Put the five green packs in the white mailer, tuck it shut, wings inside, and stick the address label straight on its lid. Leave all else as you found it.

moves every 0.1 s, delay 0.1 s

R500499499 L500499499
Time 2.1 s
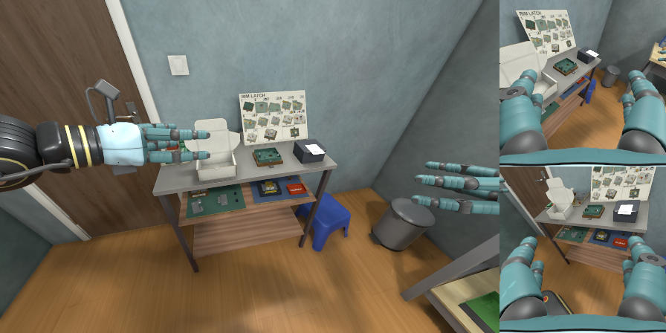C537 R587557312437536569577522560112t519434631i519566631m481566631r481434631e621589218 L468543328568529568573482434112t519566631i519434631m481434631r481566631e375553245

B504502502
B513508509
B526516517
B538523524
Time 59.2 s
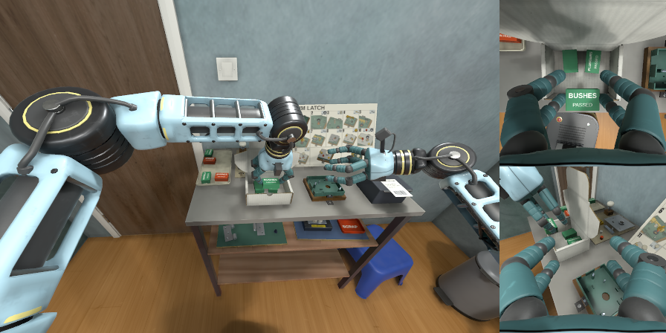C537 R560574348416534541544499590069t519457631i519542631m481543631r481458631e617585255 L517583348498592539600500504043t519529631i519471631m481469631r481531632e444528303

Lr500492498
Lr500491498
hold
L498499499m500509499
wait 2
Lr500491499
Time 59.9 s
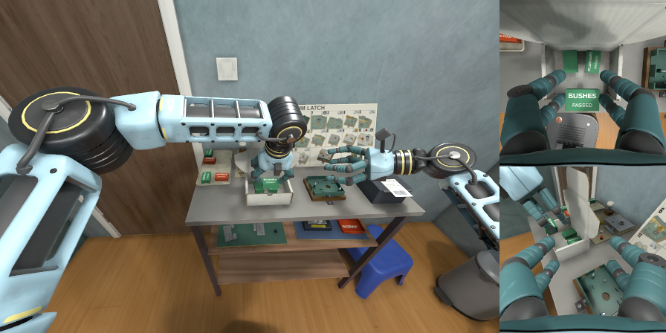C537 R560574348416534541544499590069t519457631i519542631m481543631r481458631e617585255 L516583348498592539600500504043t519529631i519471631m481469631r481530631e444528303

L499499500m500510498
hold
L499505502r500490499
L498516505m500510498
L498527509r500490498
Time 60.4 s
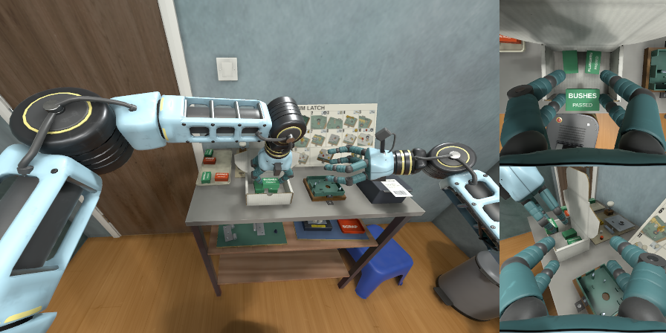C537 R560574348416534541544499590069t519457631i519542631m481543631r481458631e617585255 L516584348498592539600500504043t519529631i519471631m481470631r481530631e444528303

L498533511m500511498
L498531509500501500500r500489498
L499527505
R499499499 L499521502
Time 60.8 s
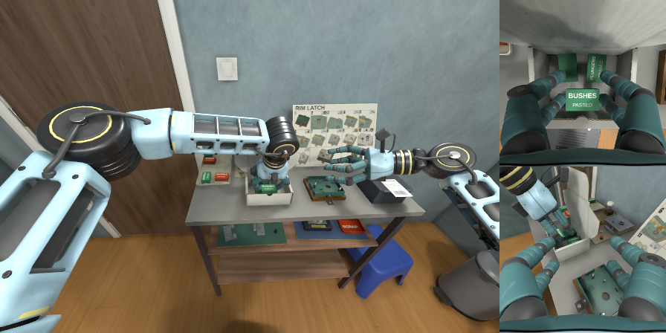C537 R560574348416534541544499590069t519457631i519542631m481543631r481458631e617585255 L516595352498592539600500504043t519529631i519471631m481470631r481530631e445533305

L499518500
L499513499
L499507499m500512498
hold
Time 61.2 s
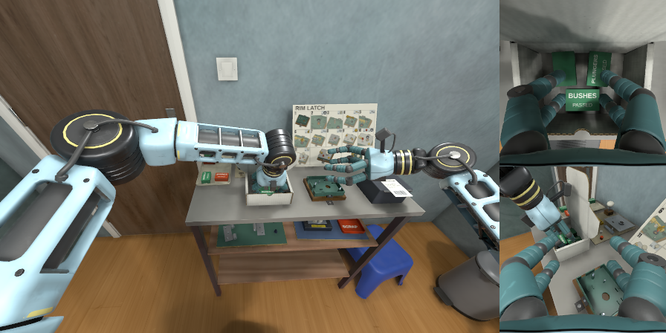C537 R560574348416534541544499590069t519457631i519542631m481543631r481458631e617585255 L516602352498592539600500503043t519529631i519471631m481470631r481530631e445536307

Lr500489498
Lr500488497
hold
Lt500509500i500491500m500503499r500498499
Lm500501499r500500499
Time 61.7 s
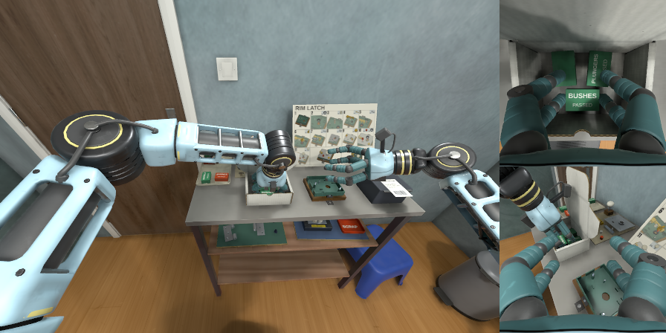C537 R560574348416534541544499590069t519457631i519542631m481543631r481458631e617585255 L516602352499592539600500503043t519529631i519471631m481470631r481530631e445537307

Lm500500499r500501499
Lm500499500r500501499
Lm500497500r500502500
Lm500496500r500503500
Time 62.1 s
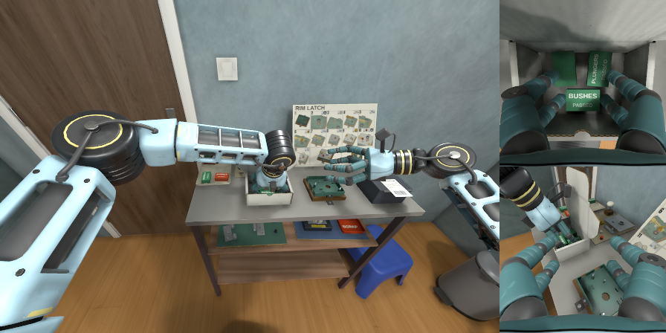C537 R560574348416534541544499590069t519457631i519542631m481543631r481458631e617585255 L516602352499592539600500503060t519538631i519462631m481468631r481532630e445536307

Lm500495500r500504501
Lm500495501r500505501
L499494499
L499485498m500498500
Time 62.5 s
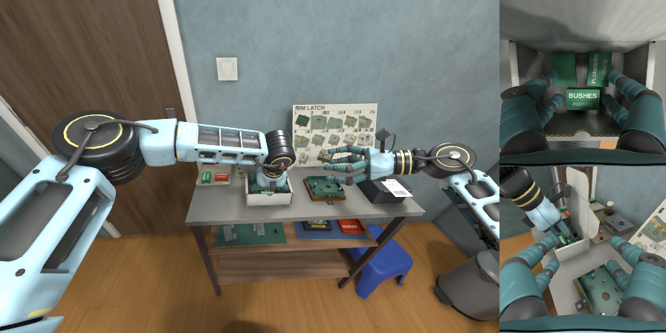C537 R560574348416534541544499590069t519457631i519542631m481543631r481458631e617585255 L516602352499592539600500503060t519538631i519462631m481464631r481536631e445536307

L499471495
L499459490e499480492
L489457487502500500500
L472463487505500500500
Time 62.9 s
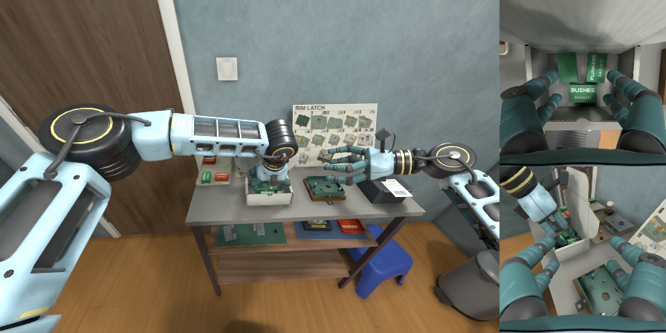C537 R560574348416534541544499590069t519457631i519542631m481543631r481458631e617585255 L516593351499592539600500503060t519538631i519462631m481462631r481538631e444533305

L454475491507500501500
R498499500500500500500 L441486494508500501500
L436494498509500501500
L435497501510501500500
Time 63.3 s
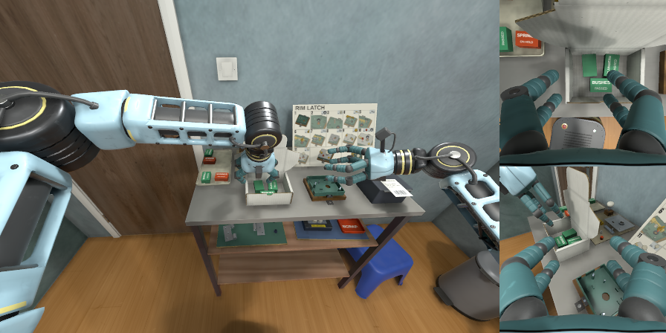C537 R560574348416534541544499590069t519457631i519542631m481543631r481458631e617585256 L503583348499589546600500503060t519538631i519462631m481462631r481538631e431526301

L437499508510501500500
L440500518510501501500e451511479
L447503530509500501500e463513484
L456505541509500501500e475514490
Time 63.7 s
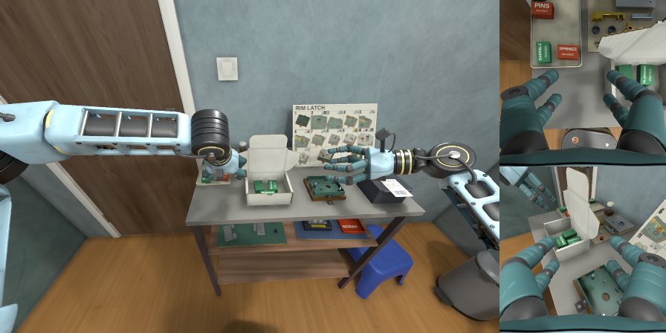C537 R560574348416534541544499590069t519457631i519542631m481543631r481458631e617585256 L481582351500582557600499501060t519538631i519462631m481462631r481538631e410528294

R500500499 L465507550508500501500e488514499
L472508555508500501500e498513505
L477508558507500500500e505512510
L480509559507500500500e509511512
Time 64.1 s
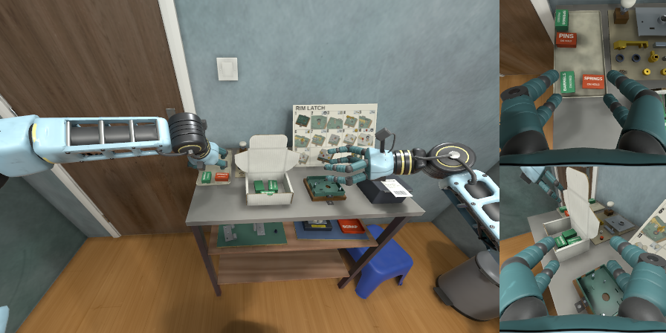C537 R560574348416534541544499590069t519457631i519542631m481543631r481458631e617585256 L468584367499576565600500501060t519538631i519462631m481462631r481538631e404533292

L481509560507501500500
L481508560508501500500
L481508559508501500500
L481508559508500500500
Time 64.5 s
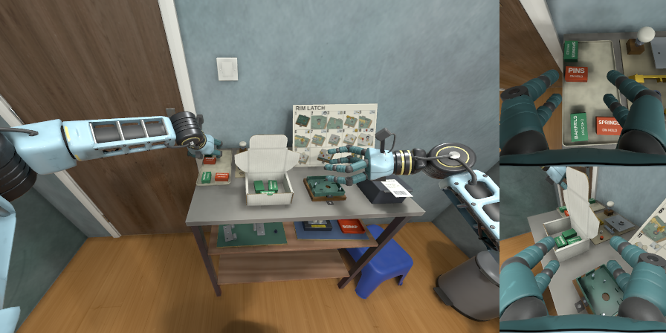C537 R560574348416534541544499590069t519457631i519542631m481543631r481458631e617585255 L461587389500571570600500501060t519538631i519462631m481462631r481538631e407537296

L483507553507500500500
L487506544506500500500
L491504529
L495502515503500500500
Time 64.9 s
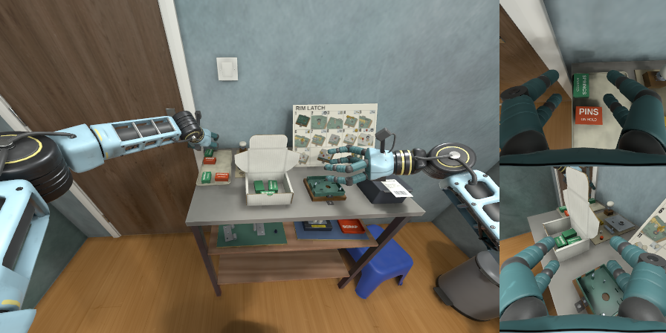C537 R560574348416534541544499590069t519457631i519542631m481543631r481458631e617585255 L455590408500566575600500500060t519538631i519462631m481462631r481538631e415543302

hold
hold
hold
hold
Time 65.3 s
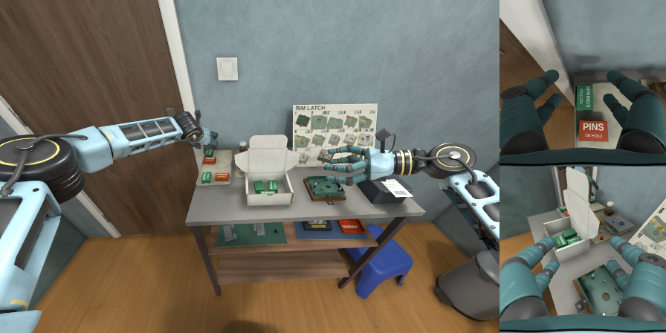C537 R560574348416534541544499590069t519457631i519542631m481543631r481458631e617585255 L453590412500564576600500500060t519538631i519462631m481462631r481538631e417545303

hold
L501500499
hold
hold
hold
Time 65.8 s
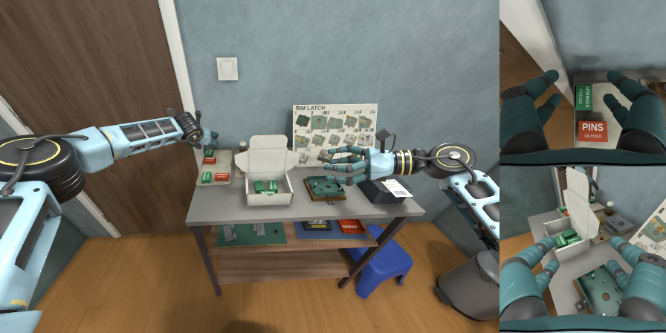C537 R560574348416534541544499590069t519457631i519542631m481543631r481458631e617585255 L454591412500564577600500500060t519538631i519462631m481462631r481538631e417545304

L501503500500500502500t500494500i500506500m500505500r500494500
L502507501500500504500t500490500i500510500r500490500
L503511502500500505500t500495500i500505500m500505500r500495500
L502512502500500505500t500495500i500505500m500505500r500495500
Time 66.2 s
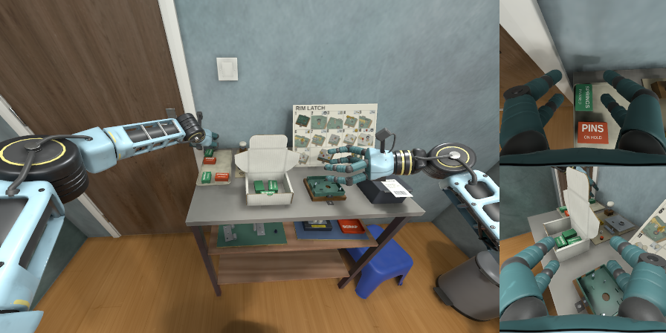C537 R560574348416534541544499590069t519457631i519542631m481543631r481458631e617585255 L454592413498564576600503500048t519532631i519468631m481465631r481532632e418545304

L501513502500499504500i500503500m500505500r500497500
L501514501500500503500m500505500
L501515500t500496499i500506499m500505499r500494499
L500514499t500499500i500501500m500502500r500499500
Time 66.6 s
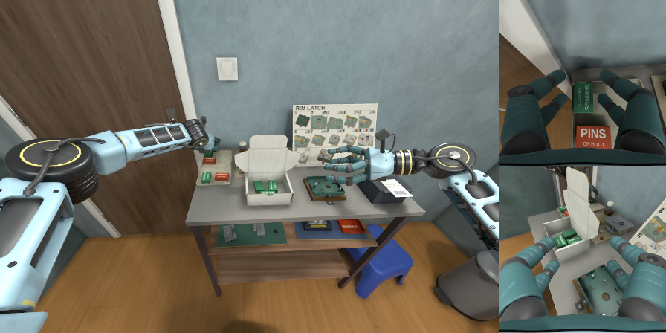C537 R560574348416534541544499590069t519457631i519542631m481543631r481458631e617585255 L455597414495564576600508501042t519529631i519471631m481471631r481529632e421547306

L500509499
Lt500501500i500499500r500501500
hold
hold
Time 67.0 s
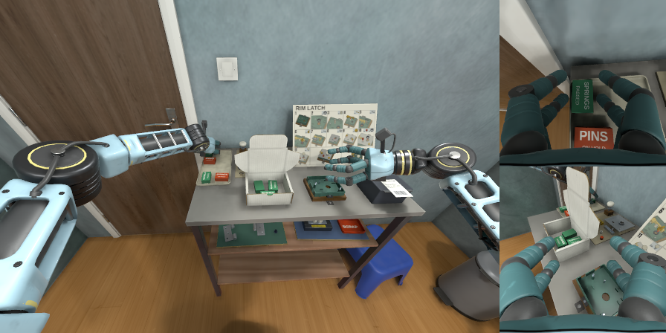C537 R560574348416534541544499590069t519457631i519542631m481543631r481458631e617585255 L455601414495564576600508500040t519528631i519472631m481472631r481528631e421549306

hold
Lt500495500i500505500m500505500r500495500
hold
Lt500495500m500505500r500495500
Lt500496500i500504500m500505500r500496500
Lt500497499i500505499m500505499r500495499
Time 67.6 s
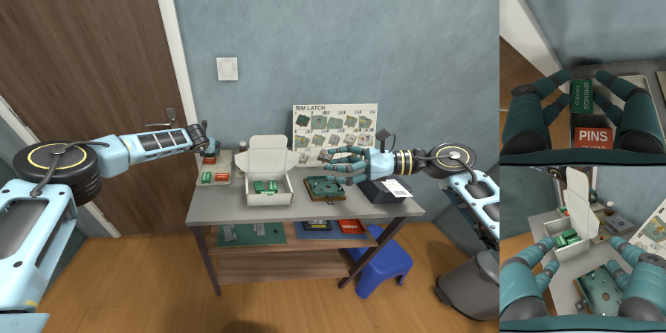C537 R560574348416534541544499590069t519457631i519542631m481543631r481458631e617585255 L455600414495564576600508500031t519523631i519476631m481476631r481524631e421549306

Lt500494498i500509497m500510497r500490497
Lt500493498i500512496m500513496r500486496
Lt500494498r500487496
L499493499t500497499
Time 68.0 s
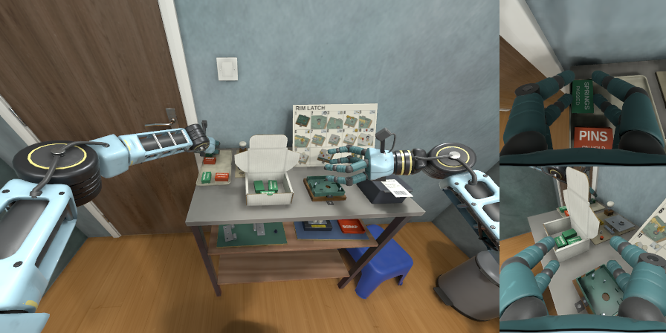C537 R560574348416534541544499590069t519457631i519542631m481543631r481458631e617585255 L455600414495564576600508500017t519517629i519484629m481478631r481522631e421549306

L499481498t500505502i500492503m500501500r500499500
L502473489501499500500m500501501e495483495
L507471473501499499500
L511476457501499498500m500503500
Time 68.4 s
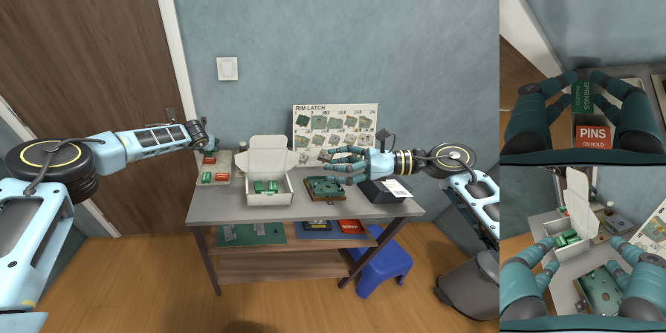C537 R560574348416534541544499590069t519457631i519542631m481543631r481458631e617585255 L455596413495564576600508501019t519518630i519484629m481477631r481522631e420546305

L515482445500500497500r500497500
L517487439500500496500m500504499
L518490437500499496500m500505499
L518490436500499496500r500496499
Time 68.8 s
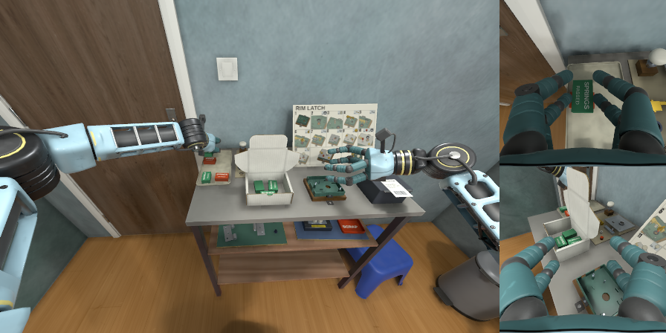C537 R560574348416534541544499590069t519457631i519542631m481543631r481458631e617585255 L460588396496563577600505501024t519520631i519480631m481477632r481522632e410539299

L518490436500499497500m500505499e482490483
L518490436500500496500r500495499e486490485
L520490437500499496500
L526491441499499496500m500506498
